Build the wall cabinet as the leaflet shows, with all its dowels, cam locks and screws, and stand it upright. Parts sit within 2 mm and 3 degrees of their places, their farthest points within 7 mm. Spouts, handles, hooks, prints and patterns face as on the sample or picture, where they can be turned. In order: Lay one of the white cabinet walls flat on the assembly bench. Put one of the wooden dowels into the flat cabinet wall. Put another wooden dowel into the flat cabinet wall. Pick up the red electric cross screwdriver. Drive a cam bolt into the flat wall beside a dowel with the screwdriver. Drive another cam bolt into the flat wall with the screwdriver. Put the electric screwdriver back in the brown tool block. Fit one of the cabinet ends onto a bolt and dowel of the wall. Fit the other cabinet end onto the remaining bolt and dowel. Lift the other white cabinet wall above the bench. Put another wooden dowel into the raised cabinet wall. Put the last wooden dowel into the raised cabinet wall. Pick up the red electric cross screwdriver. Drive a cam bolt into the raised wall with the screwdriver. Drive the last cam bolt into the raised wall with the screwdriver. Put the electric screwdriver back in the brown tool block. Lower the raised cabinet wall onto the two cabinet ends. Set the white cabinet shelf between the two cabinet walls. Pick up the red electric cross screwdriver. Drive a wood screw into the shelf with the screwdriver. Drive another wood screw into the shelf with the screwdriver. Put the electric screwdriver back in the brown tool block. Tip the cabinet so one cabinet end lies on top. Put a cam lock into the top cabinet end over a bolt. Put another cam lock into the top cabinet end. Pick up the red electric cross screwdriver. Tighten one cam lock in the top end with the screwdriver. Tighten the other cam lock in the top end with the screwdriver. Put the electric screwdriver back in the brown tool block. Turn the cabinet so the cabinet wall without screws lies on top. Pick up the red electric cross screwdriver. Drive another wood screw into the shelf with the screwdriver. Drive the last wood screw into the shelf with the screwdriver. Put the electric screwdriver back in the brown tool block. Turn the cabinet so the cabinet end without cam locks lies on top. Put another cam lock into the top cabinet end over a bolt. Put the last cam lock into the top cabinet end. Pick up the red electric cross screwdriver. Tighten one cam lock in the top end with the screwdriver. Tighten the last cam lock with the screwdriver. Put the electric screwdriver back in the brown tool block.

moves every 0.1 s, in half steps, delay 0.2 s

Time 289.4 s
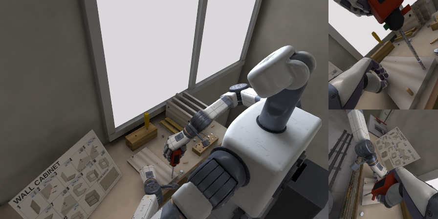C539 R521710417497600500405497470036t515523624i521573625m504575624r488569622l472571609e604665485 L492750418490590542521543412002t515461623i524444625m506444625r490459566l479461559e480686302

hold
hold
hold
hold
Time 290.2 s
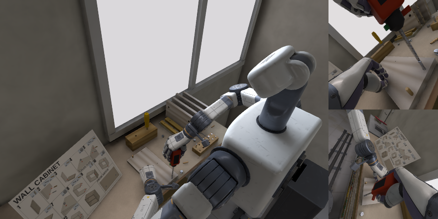C539 R521710417497600500405497470036t515523624i521573625m504575624r488569622l472571609e603665484 L492749418490590542521543412002t515461624i524444625m506444625r490459566l479461559e480686302

hold
hold
Lt500520503
hold
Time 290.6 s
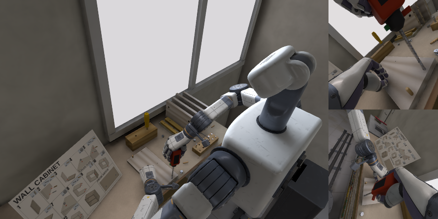C539 R521710417497600500405497470036t515523624i521573625m504575624r488569622l472571609e604665484 L492749418490590542521544413001t515460624i524444625m506444625r490459566l479461559e480686302

hold
Rt509534487
R501518504 Lt499520503
hold
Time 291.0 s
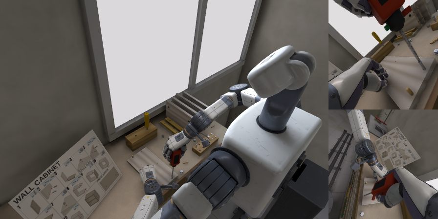C539 R521710417497600500405497470036t515523624i521573625m504575624r488569622l472571609e604665484 L492749418490590542521543412001t515461624i524444625m506444625r490459566l479461559e480686302

R501520504
Lt499520503
hold
Rt503533488i499482495m500488498
